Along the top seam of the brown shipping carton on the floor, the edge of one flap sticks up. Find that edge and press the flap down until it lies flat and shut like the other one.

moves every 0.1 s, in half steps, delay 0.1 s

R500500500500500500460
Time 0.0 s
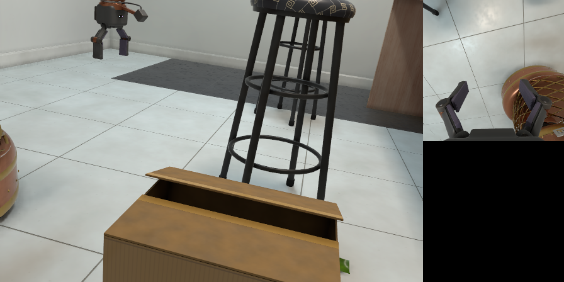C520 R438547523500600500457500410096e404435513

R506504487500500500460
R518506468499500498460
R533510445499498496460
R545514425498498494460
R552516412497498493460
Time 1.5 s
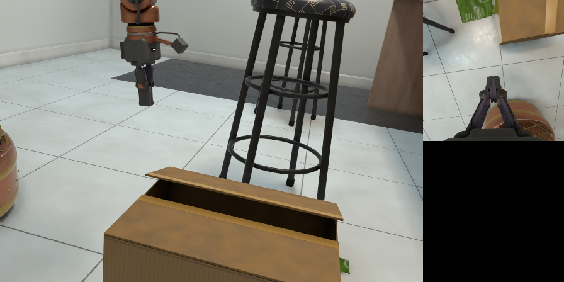C520 R473559462514599495463501407000e424452469

R556526410495498491500
R559524412496498491500
R557528412496496491500
R557530412496496491500
R553532414495498491500
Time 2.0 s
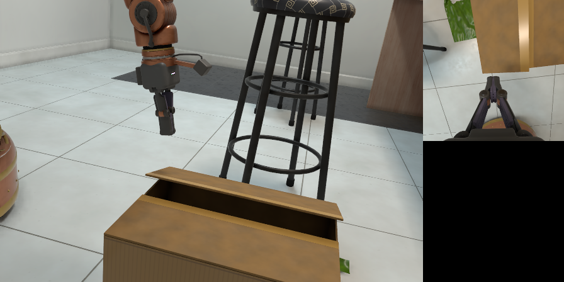C520 R488567438521598493466501406000e431466455

R551534419495498491500
R547534431
R535532446499500496500
R526528460
R519514476
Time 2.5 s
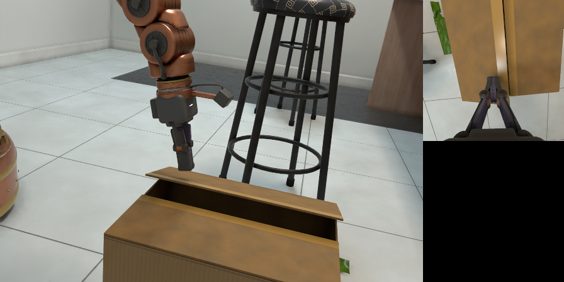C520 R497576422523597492466500406000e436481447

R507508491
hold
hold
hold
hold
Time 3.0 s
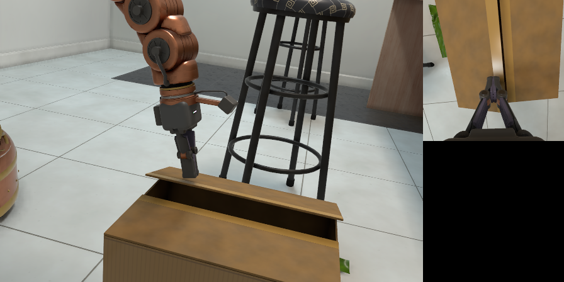C520 R499577420524597491466500406000e437485446

R500502500
R500508500
R500510500
R500510500
R500510500
R500510500
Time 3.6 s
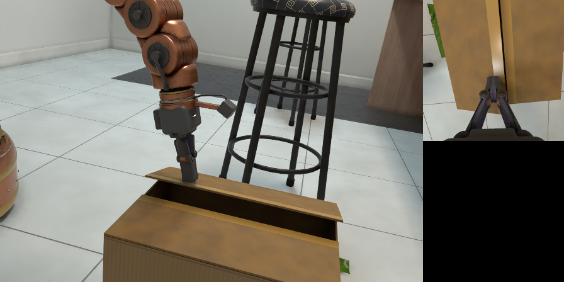C520 R499579420524597491466500406000e437486446

R500510500
R500510500
R500510500
R500510500
R500512500
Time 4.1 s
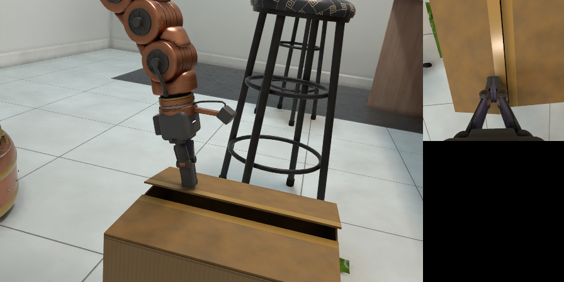C520 R499582420524597491466500406000e437488446

R500512500
R500512500
R500512500
R500512500
R498510501
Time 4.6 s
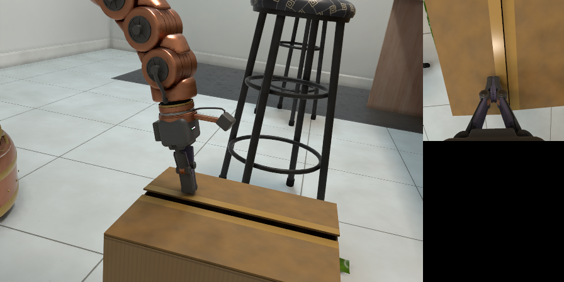C520 R499585420524597491466500406000e438492446

R498510501
R500510500
R500510500
R500508500
R500500500
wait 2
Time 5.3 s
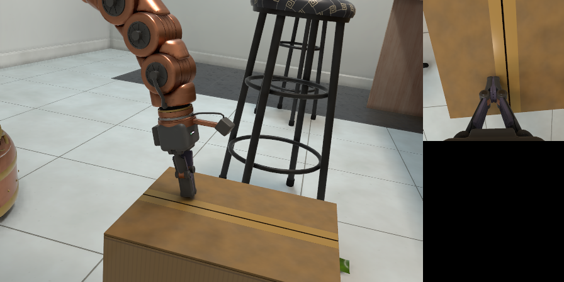C520 R499587420524597491466500406000e438493446

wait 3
R498480501500500500540
R496456501500500500540
R489434504500500500540
R479426508500500500540
R469424509500500500540
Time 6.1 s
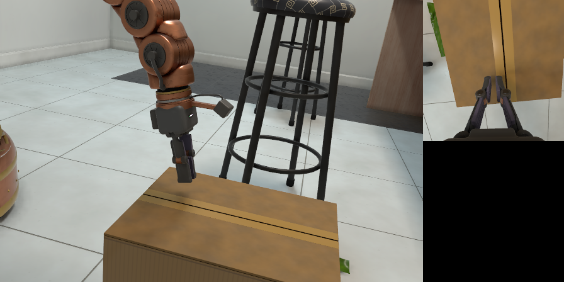C520 R496575421525596491466500406018e435480446

R458432514501500502540
R458444514501500502540
R466460511501500502540
R479482506501500502540
R494490500500502500540
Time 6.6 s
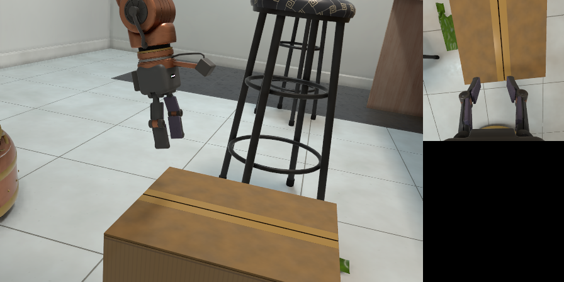C520 R487562424525596491466500406062e427464446

R497500499501500502534
hold
hold
hold
hold
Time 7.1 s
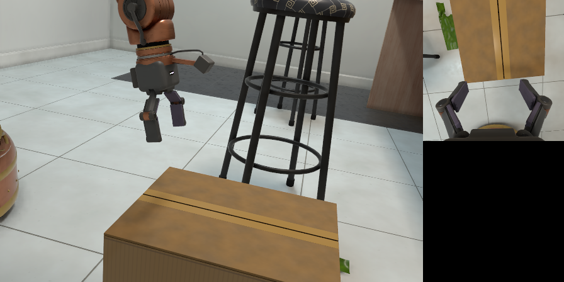C520 R487562424524597491467500406096e427464446

hold
hold
hold
hold
hold
